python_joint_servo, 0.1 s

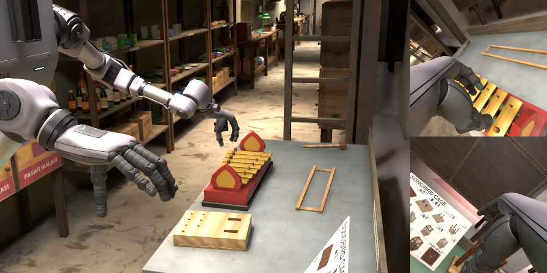R joints 11 27 132 23 -80 11, 522 -325 439, 36 1 -93, 92 14 36, 96, tips 15 -12 123, 26 105 124, 5 106 125, -16 106 122, -40 102 103. L joints -22 59 99 14 -60 88, 394 637 233, 9 2 -100, -48 -87 -6, 44, tips 15 -17 124, 23 -77 125, 5 -76 125, -11 -40 66, -27 -38 59. Torso joints 638. Base. Camera 834 -909 728, -31 91 -29, 95 31 -3
right.servo_j([0.189, 0.477, 2.298, 0.409, -1.401, 0.194])
right.gripper.move(0.096)
right.move_thumb(0.015, -0.012, 0.123)
right.move_index(0.026, 0.105, 0.124)
right.move_middle(0.005, 0.106, 0.125)
right.move_ring(-0.016, 0.106, 0.122)
right.move_little(-0.040, 0.102, 0.103)
left.servo_j([-0.381, 1.037, 1.725, 0.248, -1.056, 1.533])
left.gripper.move(0.044)
left.move_thumb(0.015, -0.017, 0.124)
left.move_index(0.023, -0.077, 0.125)
left.move_middle(0.005, -0.076, 0.125)
left.move_ring(-0.011, -0.040, 0.066)
left.move_little(-0.027, -0.038, 0.059)
torso.move(0.638)
base.move(0.000, 0.000, 0.000)

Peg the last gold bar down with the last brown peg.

left.servo_j([-0.352, 1.025, 1.726, 0.254, -1.078, 1.507])
left.move_thumb(0.015, -0.018, 0.124)
left.move_middle(0.005, -0.077, 0.125)
